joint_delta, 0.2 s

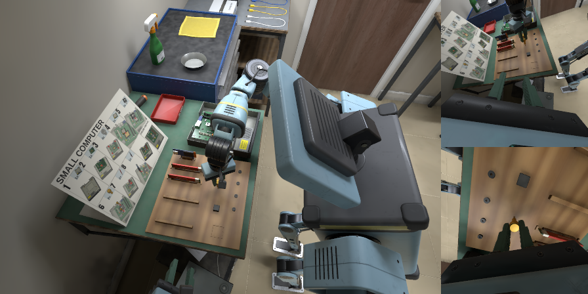R joints 135 17 -104 102 -78 77 -41, 460 -27 66, 1 1 -100, 84 54 1, 19. L joints -32 102 77 100 -36 73 -93, 477 319 247, 15 -80 -58, -87 17 -46, 36. Torso joints 379. Base. Camera 366 412 911, 11 -57 -81, -98 -20 0

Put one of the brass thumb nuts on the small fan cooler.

R519541521517519529429481 L500500500501500499501500 B500500500
